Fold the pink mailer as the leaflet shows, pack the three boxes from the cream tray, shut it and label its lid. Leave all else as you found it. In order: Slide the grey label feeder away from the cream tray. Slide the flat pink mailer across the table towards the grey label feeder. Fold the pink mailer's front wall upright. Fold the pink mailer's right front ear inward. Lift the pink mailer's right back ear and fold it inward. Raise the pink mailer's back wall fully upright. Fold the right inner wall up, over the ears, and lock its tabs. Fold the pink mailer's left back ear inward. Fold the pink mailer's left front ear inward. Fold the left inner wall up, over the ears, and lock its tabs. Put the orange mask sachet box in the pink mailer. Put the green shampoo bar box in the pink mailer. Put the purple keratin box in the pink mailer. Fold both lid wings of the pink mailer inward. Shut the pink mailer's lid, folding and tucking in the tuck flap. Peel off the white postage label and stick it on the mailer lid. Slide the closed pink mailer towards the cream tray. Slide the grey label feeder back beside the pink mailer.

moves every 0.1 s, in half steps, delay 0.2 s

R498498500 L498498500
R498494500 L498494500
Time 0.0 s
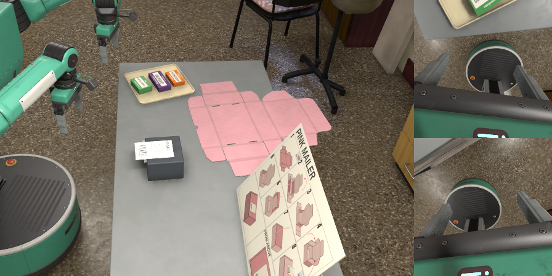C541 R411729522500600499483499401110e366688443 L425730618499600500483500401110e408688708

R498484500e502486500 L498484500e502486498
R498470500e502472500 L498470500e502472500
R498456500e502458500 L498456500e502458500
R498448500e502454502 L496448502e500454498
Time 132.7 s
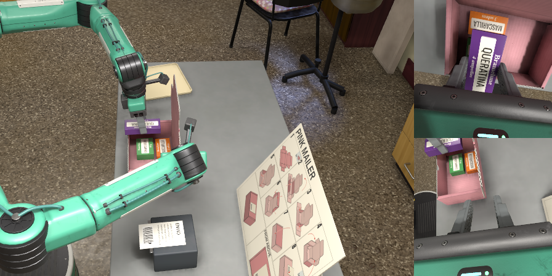C541 R495721474493568573599500510035e425678378 L463738528514599502513500401048e414682610

L507504477
L521512437e530504433
L530522408e537506405
L534524403
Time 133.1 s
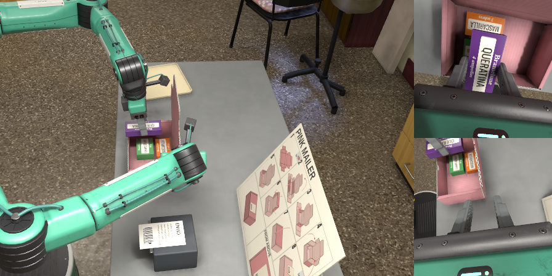C541 R495721474493568573599500510035e425678378 L465740522514599502513500401048e417682604

L528536422
L516556452
L506570481
L501570496
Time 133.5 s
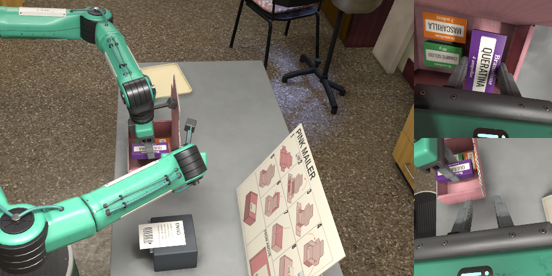C541 R495721474493568573599500510035e425678378 L471748506514599502513501401048e421687587

L500560500
L498542500e497520493
L498522502
hold
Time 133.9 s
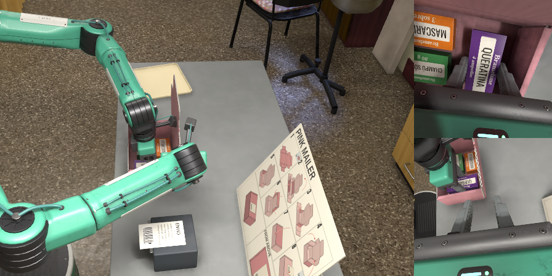C541 R495721474493568573599500510035e425678378 L472761505514599502513500401048e421694585

L497500504
hold
L498500502500498500513
hold
hold
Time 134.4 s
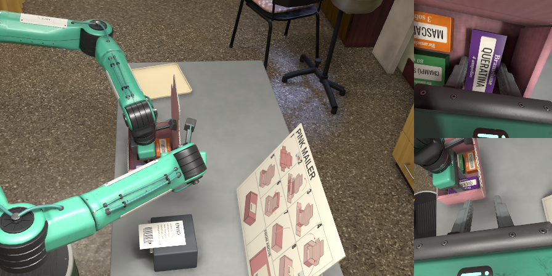C541 R495721474493568573599500510035e425678378 L472762505514599502513500401061e421694585

hold
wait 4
L497498504
L497498505
hold
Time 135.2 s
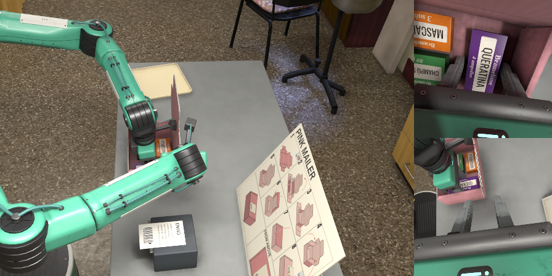C541 R495721474493568573599500510035e425678378 L472762505514599502513500401061e421694585

hold
hold
L498460500
L498420502
L497402504500502500500
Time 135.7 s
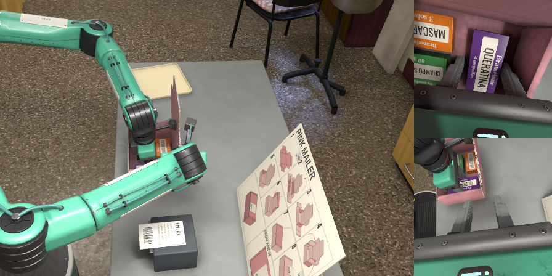C541 R495721474493568573599500510035e425678378 L472762505514599502513500401061e421693586

L494408509498504500500e504452513
L490424531497510495500e494460542
L483438554496516491495e484468568
L477452577494522489500
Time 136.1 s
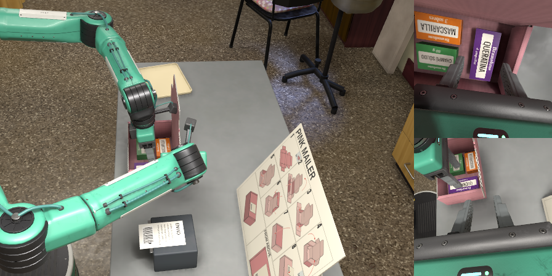C541 R495721474493568573599500510035e425678378 L471743506515599501511499401061e421683591

L473458584493528486490
L472460588493530486500
L470462588493528486495
L473462586494528487500e437490602
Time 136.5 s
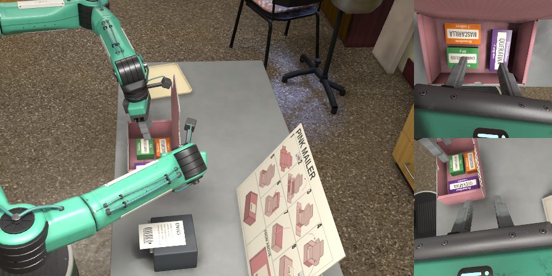C541 R495721474493568573599500510035e425678378 L467733522523597493494495400051e413680613

L475464583494528487494e435492591
L483468574493530486500e435494581
L493476566491532486497
L509480559489540484500
